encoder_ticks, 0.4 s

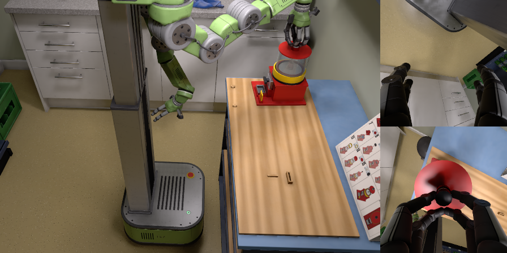R joints -37 51 46 8 47 -132 148, 569 161 1144, 3 -1 -100, 46 -89 2, 23, tips 18 -19 146, 18 20 146, -18 7 142, -18 -5 142. L joints -3 -49 54 20 147 63 -151, -1 258 611, -44 24 -87, -80 -55 25, 126, tips 18 74 147, 18 -74 147, -18 -74 147, -18 74 147. Torso joints 809. Base. Camera 176 -1183 1939, -2 71 -70, 100 4 1
1629,2633,2574,2143,2585,542,3730,23,18,-19,146,18,20,146,-18,7,142,-18,-5,142,2014,1493,2665,2280,3723,2770,332,126,18,74,147,18,-74,147,-18,-74,147,-18,74,147,809,0,0,2048

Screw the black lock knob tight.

1627,2630,2584,2132,2583,544,3761,9,19,-11,144,17,7,142,-18,9,143,-18,-7,143,2013,1493,2665,2280,3724,2770,333,126,18,74,147,18,-74,147,-18,-74,147,-18,74,147,809,0,0,2048
